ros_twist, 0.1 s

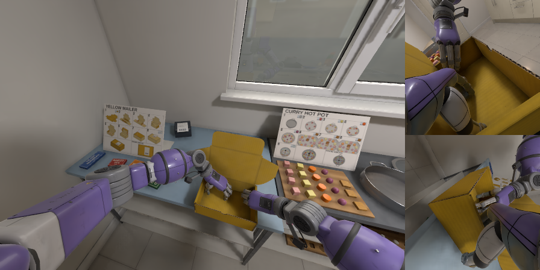R 474 -126 824, 59 -3 -81, 6 100 1, 42, tips 15 18 124, 21 75 125, 4 75 126, -13 76 122. L 479 35 797, 1 -2 -100, 9 100 -2, 63, tips 18 -7 123, 21 -86 126, 4 -84 125, -12 -86 122. Base. Camera 137 20 1396, 78 19 -60, 24 -97 0

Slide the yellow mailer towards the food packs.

right_twist: {linear: {x: -0.025, y: 0.018, z: 0.115}, angular: {x: 0.01, y: 0.40, z: 0.01}}
right_gripper: {position: 0.042}
right_thumb: {thumb_x: 0.000, thumb_y: 0.000, thumb_z: 0.000}
right_index: {index_x: 0.000, index_y: 0.000, index_z: 0.000}
right_middle: {middle_x: 0.000, middle_y: 0.000, middle_z: 0.000}
right_ring: {ring_x: 0.000, ring_y: 0.000, ring_z: 0.000}
left_twist: {linear: {x: 0.000, y: 0.000, z: 0.000}, angular: {x: 0.00, y: 0.00, z: 0.00}}
left_gripper: {position: 0.061}
left_thumb: {thumb_x: 0.000, thumb_y: 0.000, thumb_z: 0.000}
left_index: {index_x: 0.000, index_y: 0.000, index_z: 0.000}
left_middle: {middle_x: 0.000, middle_y: 0.000, middle_z: 0.000}
left_ring: {ring_x: 0.000, ring_y: 0.000, ring_z: 0.000}
cmd_vel: {linear: {x: 0.000, y: 0.000}, angular: {z: 0.00}}
